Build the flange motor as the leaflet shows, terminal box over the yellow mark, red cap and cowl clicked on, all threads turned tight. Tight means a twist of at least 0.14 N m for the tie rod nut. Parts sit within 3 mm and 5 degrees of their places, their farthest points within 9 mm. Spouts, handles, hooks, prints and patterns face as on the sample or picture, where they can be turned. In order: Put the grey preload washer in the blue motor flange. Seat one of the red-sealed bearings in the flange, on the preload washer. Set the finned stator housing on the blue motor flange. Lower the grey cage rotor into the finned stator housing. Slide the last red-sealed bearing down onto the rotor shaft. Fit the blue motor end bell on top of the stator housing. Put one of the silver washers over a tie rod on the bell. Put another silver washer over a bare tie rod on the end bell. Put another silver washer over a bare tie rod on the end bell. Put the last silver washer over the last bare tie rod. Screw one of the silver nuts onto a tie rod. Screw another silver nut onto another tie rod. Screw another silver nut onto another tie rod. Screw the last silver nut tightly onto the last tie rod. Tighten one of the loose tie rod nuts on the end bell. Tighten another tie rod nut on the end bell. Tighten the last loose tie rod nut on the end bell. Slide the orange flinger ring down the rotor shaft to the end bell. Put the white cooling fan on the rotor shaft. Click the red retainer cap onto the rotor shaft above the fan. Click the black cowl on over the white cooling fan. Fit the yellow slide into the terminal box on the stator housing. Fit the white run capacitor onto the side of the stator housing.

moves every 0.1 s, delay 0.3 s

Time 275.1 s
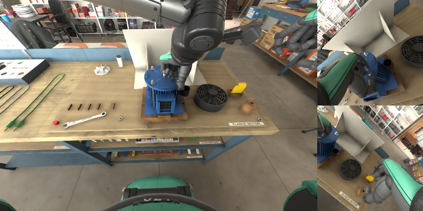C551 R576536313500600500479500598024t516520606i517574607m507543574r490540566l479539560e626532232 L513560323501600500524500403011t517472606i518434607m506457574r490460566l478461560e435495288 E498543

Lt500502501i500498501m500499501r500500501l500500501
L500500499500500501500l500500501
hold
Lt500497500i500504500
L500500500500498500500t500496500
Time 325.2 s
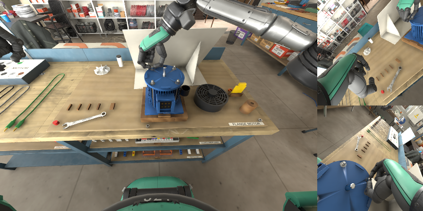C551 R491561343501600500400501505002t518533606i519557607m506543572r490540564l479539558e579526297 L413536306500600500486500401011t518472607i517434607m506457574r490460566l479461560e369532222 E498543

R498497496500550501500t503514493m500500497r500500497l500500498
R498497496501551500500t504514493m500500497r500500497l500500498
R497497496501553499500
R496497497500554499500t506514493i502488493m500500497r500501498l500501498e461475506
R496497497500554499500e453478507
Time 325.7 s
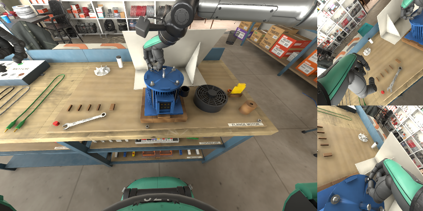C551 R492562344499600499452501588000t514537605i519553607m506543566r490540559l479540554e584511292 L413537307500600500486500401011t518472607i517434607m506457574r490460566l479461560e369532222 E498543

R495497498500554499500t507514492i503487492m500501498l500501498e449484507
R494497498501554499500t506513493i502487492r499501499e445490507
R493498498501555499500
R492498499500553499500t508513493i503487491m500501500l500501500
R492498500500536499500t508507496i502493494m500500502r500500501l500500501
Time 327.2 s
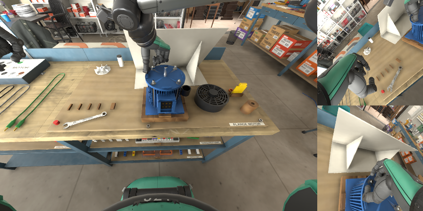C551 R492561343500600499541500591019t519521607i518567608m506543573r490539565l478540558e562502295 L413536306500600500486500401011t518472607i517434607m506457574r490460566l479461560e370532222 E498543

R499500501501446501500t499502500l500499501
R499500501501448500500
R500499501501449500500
R500499501500450501500e506524504
R500500501500451501500
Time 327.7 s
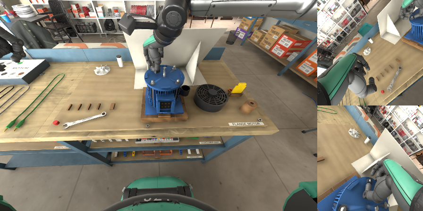C551 R491561343500600499447501585013t517527607i518567608m506544574r490540566l479539560e583510292 L413536306500600500486500401011t518472607i517434607m506457574r490460566l479461560e369532222 E498543

R499500500500450501500
R499501499500448500500
R499500499500446500500i500499499
R499500499500445500500t501505498i501494498m500500498r500500499l501501498e454508516
R499500499500456501500t500504500i500495501m500500501r500500501l501500500
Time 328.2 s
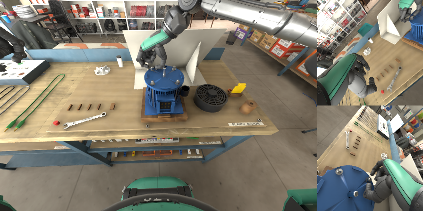C551 R491561343500600500401500511012t517528607i518567608m506544574r490540566l478539560e584523295 L413536306500600500486500401011t518472607i517434607m506457574r490460566l479461560e369532222 E498543

R499499499500475500500t500504500i500496501m500500501r500500501
Ri500496501
R501499500500501500500i501495500
R501500500500515500500t500502500i501495500
R501500501500535499500t500503500i500500499e535496491
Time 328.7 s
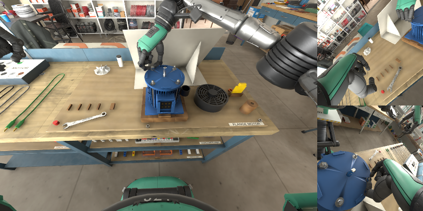C551 R490560343500600499418499443005t517532606i518562608m506543574r490540566l479539560e566528301 L413536306500600500486500401011t518472607i517434607m506457574r490460566l479461560e369532222 E498543

R502500501500549499500t500501499i500497498r500500499
R502500501500554500500t501507496i501491495m500500497r500500497l500500498
R501500500500553501500t502512493i502486493e533480483
R500499499501551501500t503514492i503486492m500500497r500500497l501500497
R500499498500550501500t503515492i500486491m500500497r500500497
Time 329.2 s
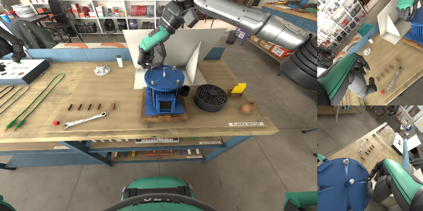C551 R491561343501600499400501491002t517534606i518558607m506543574r490540566l479539560e577526298 L413536306500600500486500401011t518472607i517434607m506457574r490460566l479461560e369532222 E498543

R500499497500549501500i498486491m500500497r500500497l501501497
R499500499500550500500t505515492m500500497r500500497e490470495
R498500499500552500500m500500497r500500497l500500498
R498500500500554500500m500500497r500501497l500500498
R497500500500554499500e461477506
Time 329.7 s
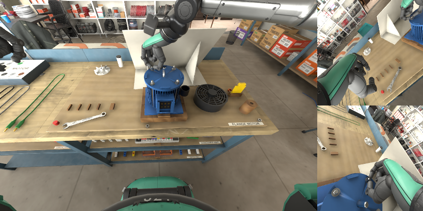C551 R491561343500600499432501574001t516534606i519557608m506544569r490540561l479539555e587514292 L413536306500600500486500401011t518472607i517434607m506457574r490460566l479461560e369532222 E498543

R497500501500554499500t504516491i503486491m500500497r500501498l500501498
R497500501500555499500e449486507
R497500502500555499500
R497500503500555499500m500501499r499501499l500501499e447498505
R497501503500550499500t504512493i502490494r500501499
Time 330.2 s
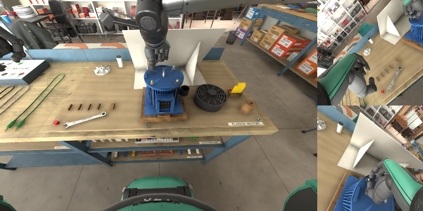C551 R492561343499600499522501598001t516534607i519556608m506544564r490541558l479540552e571502294 L413536306500600500486500401011t518472607i517434607m506457574r490460566l479461560e369532223 E498543

R497500504501533499500t502503498i500497498r501500500
R498501504501515499500t501499500i500501500m500499501r500499501l500499501
R499501504500503500500t501498500
R500502503499493500500t501497500i500501499
R501501502500474500500t501497501i500502500
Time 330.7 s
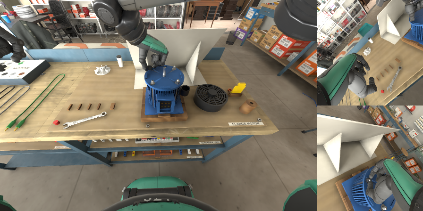C551 R492560342500600500584500554002t515534606i518557609m506544563r491541557l478541551e549502296 L413536306500600500486500401011t518472607i517434607m506457574r490460566l479461560e369532222 E498543

R501500501501456500500t501493500i499508500m500500502r500500502l501500501e537493496
R501499500501448500500t501492501i499508500m500500506
R501499500500446500500t501494500m500500506r500501504l501499505
R500499501500446500500t501500500m500500506r500500504e550510493
R499499501501446501500t501503499m500500505
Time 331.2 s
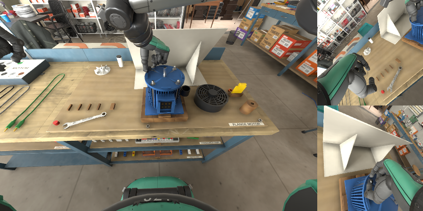C551 R492561343500600500554500584011t516527607i518563608m506543565r490540559l478540553e557501295 L413536306500600500486500401011t518472607i517434607m506457574r490460566l479461560e369532222 E498543

R499500500501446501500r500500502l500500502e541517492
R499499500500446501500r500500502l500500502
R499499500500448501500t500501500r500500502
R499499501500450501500r500500502
R499500501501450501500
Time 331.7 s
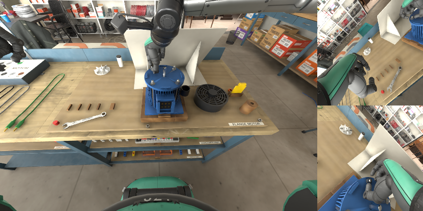C551 R491561343501600500461501592013t517526606i517566608m506543574r490541563l479539558e580506292 L413536306500600500486500401011t518472607i517434607m506457574r490460566l479461560e369532222 E498543

R499500501500450501500
R499500500500450501500e484523513
R499500499500448500500t500501500i500499500
R499500499501446500500t500502499i500497499
R499500499500446500500t501500500i500499500e453509516
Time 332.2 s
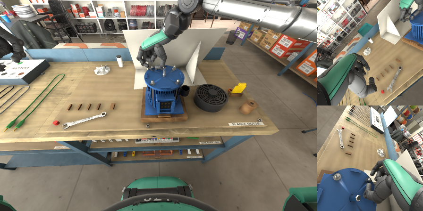C551 R491561343500600499403501525012t517527606i517566608m506543574r490541566l479539559e586520294 L413536306500600500486500401011t518472607i517434607m506457574r490460566l479461560e369532222 E498543

R499500499500461501500t500503499i500497499
R500499499500482500500t500500501i500499500
Ri500501500
Rt500500501i500501500
hold
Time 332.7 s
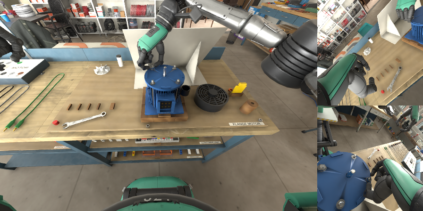C551 R490560342499600499416499446009t517529606i518564607m506543574r490541566l479539559e568527301 L413536306500600500486500401011t518472607i517434607m506457574r490460566l479461560e369532222 E498543

R499500500500500500500
Rt500504499i500496500
R499501500500498500500t500505499i500495500
R499502500500497500500
R499502500500500500500i500495500
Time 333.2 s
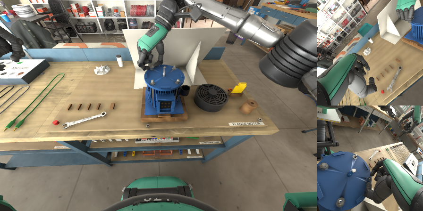C551 R490560342500600499416499445008t517530607i518564608m506543574r490541566l479539559e566527301 L413536306500600500486500401011t518472607i517434607m506457574r490460566l479461560e369532222 E498543

R499501500500509500500t500497500i500495500
R500500501500528500500i500495500
R501500501500545500500t501503498i501497498e543492487
R502499501500553500500t501510496i501493495m500500497r500500497l500500498
R502499500500554500500t502515493i503488492
